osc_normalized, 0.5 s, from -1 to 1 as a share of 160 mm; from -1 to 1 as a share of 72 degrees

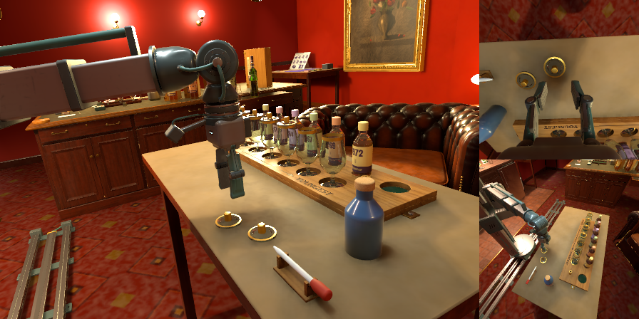R 229 -649 75, 0 0 -100, 80 60 0, 44. Base. Camera -310 -791 309, 93 21 -31, 19 -98 -9

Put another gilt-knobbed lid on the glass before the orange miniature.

[-0.057, 0.023, -0.043, 0.000, 0.000, 0.000, 0.09, 0.000, 0.000, 0.000]
